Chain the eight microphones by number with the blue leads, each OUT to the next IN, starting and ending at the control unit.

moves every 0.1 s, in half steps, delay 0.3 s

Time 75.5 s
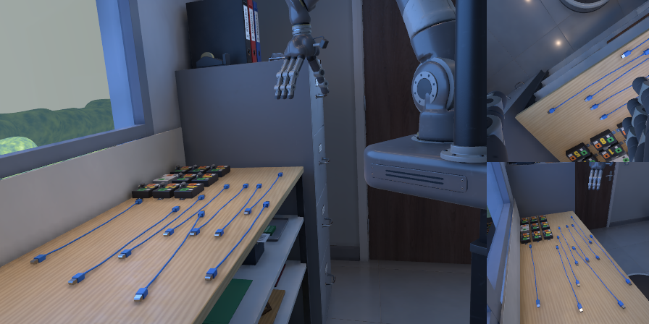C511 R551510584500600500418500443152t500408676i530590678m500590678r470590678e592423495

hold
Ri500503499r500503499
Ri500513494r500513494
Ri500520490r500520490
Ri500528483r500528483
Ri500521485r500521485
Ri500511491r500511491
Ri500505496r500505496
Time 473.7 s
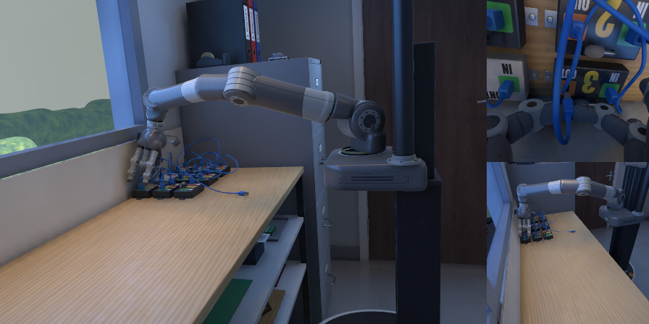C511 R406577620477597499477493403006t500484657i530598676m500514659r470594676e500503561

R497520484500504500500
R498522494
R500520498
R502514498
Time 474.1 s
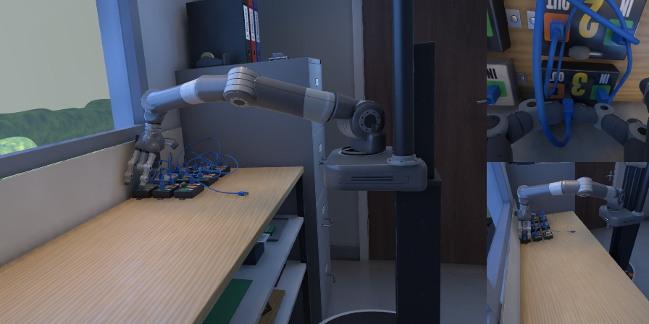C511 R405580616477597499473493404006t500484657i530598676m500514659r470594676e500503558

R508510501
R512508503502500498500
R514506507
R513504511
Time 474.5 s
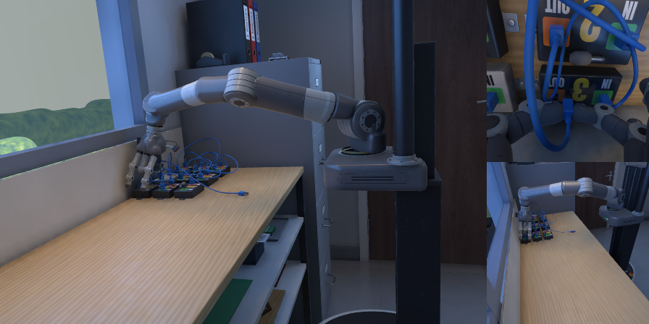C511 R407581617477597499473492404006t500484657i530598676m500514659r470594676e500503557

R507502516
R501502518
R493502516
R491502511
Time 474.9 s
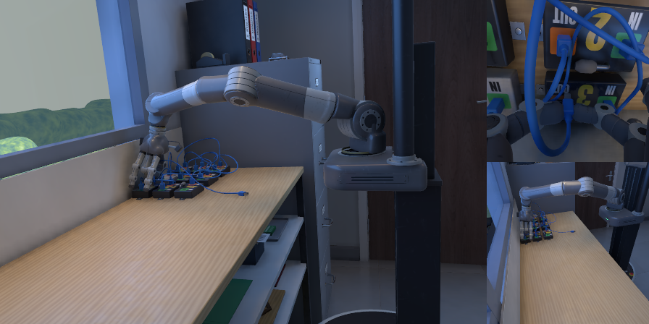C511 R408582618477597499473493404006t500485657i530598676m500514659r470594676e500503557

R490502507
R492504503
R494508500
R496512498
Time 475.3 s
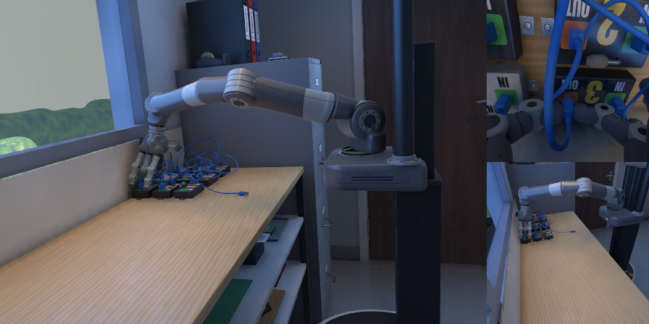C511 R407582621478598500473493404006t500485657i530598676m500514659r470594676e499504560

R496514498
R496516498
hold
hold
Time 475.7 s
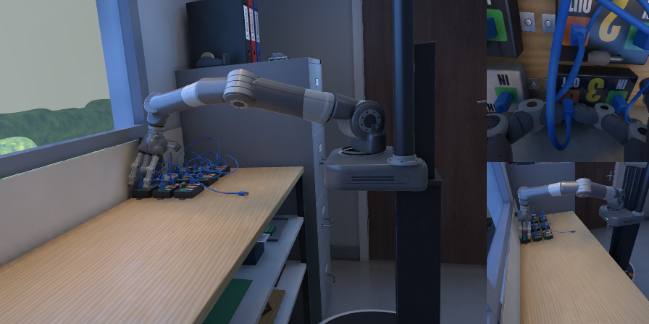C511 R406582621478597500473494404006t500485657i530598676m500514659r470594676e499505561

R498518500
R498516498
R496512498
R498510498
R498508498
R496506498
R494506498
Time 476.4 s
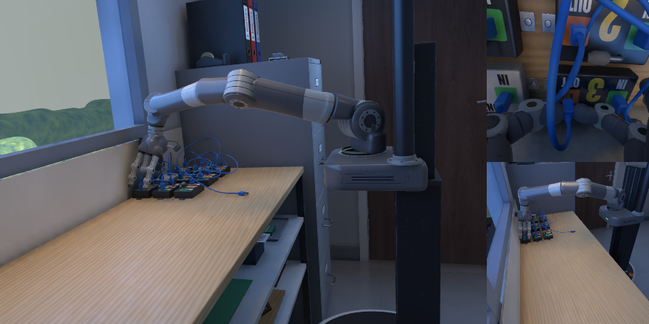C511 R406582621478598500473494404006t500484657i530598676m500514659r470594676e499505561

R496504498
R500500502
R502500502
R500502502
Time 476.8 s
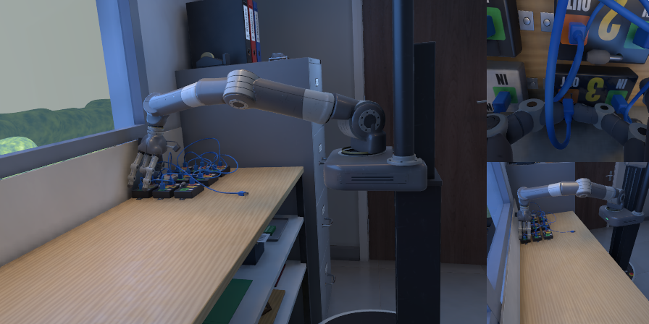C511 R406582621478598500473494404006t500485657i530597676m500514659r470594676e499505561

R500504502
R500506502
R500506500
R500508500500502502500
R500508500500502504500
R500508500500500506500
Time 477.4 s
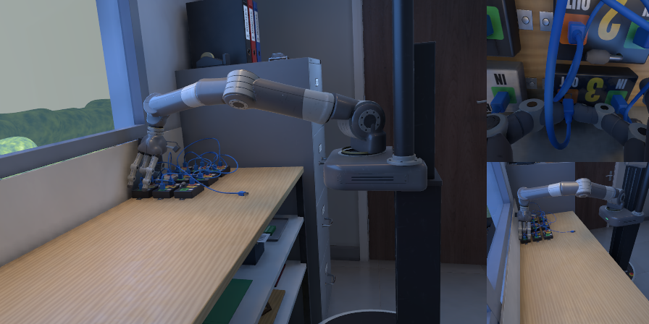C511 R406582621478597500473493404006t500485657i530597676m500514659r470594676e499505561

R500510500
R500510500498500504500
R500508500498500506500
R500508500
